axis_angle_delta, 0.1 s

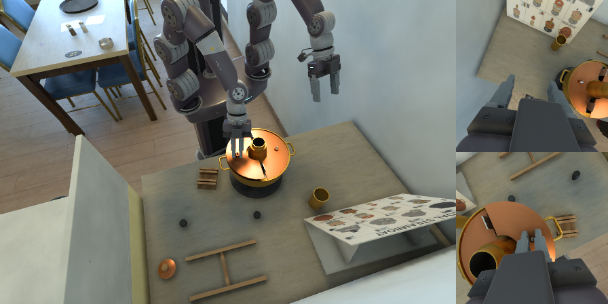R 407 -154 196, 39 -27 -88, -57 -82 0, 15. L 437 202 315, 50 -4 -87, -9 -100 0, 70. Base. Camera 795 -389 877, -50 26 -83, 52 85 -5

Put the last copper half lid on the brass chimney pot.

right position: 0.1 0.4 -0.3; rotation: 0.90 0.42 -0.12 0.4; gripper: 0.0
left position: 0.0 0.0 0.0
base: 0.0 0.0 0.0
